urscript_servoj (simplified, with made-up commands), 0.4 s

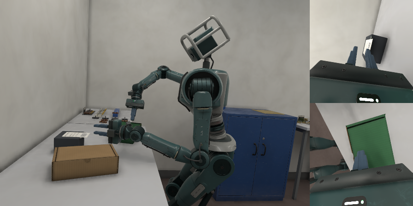R joints 108 28 -121 104 -62 41 -34, 434 -17 122, -2 46 -89, 100 4 0, 0. L joints -7 6 4 115 -162 20 -99, 529 261 110, 100 -5 -3, -3 -1 -100, 24. Torso joints 373. Base. Camera 89 1140 379, 18 -98 -12, -98 -19 8
right: servoj([1.8921, 0.4943, -2.1118, 1.8123, -1.0780, 0.7181, -0.5946])
right: rq_move(255)
left: servoj([-0.1295, 0.1106, 0.0680, 2.0140, -2.8313, 0.3522, -1.7365])
left: rq_move(199)
set_torso([0.373])
set_base([0.000, 0.000, 0.0000])

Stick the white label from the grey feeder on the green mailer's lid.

right: servoj([2.0568, 0.3000, -2.2072, 1.6680, -1.0742, 1.0548, -0.5251])
right: rq_move(254)
left: servoj([-0.1440, 0.0249, 0.1030, 1.9901, -2.8491, 0.2710, -1.8051])
set_base([0.000, 0.000, -0.0002])
